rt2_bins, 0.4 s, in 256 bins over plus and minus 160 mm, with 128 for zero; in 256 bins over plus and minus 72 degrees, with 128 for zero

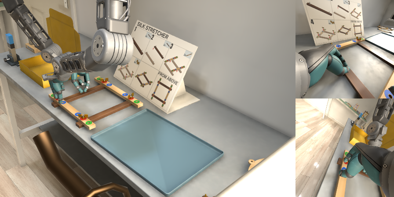R -119 9 852, 0 0 -100, -3 100 0, 20, tips 15 21 124, 15 68 125, 6 43 74, -10 40 66. L 16 66 824, -12 -62 -78, -98 19 0, 0, tips 20 -37 123, 17 -53 122, 7 -44 73, -10 -41 65. Base. Camera -457 -1268 1599, 45 74 -51, 85 -52 0

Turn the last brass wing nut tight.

0 141 145 128 128 128 128 198 128 128 128 128 130 128 128 128 128 128 128 128 128 128 128 128 128 128 238 128 128 128 128 128 128 128 128 128 128 128 128 128 128 128
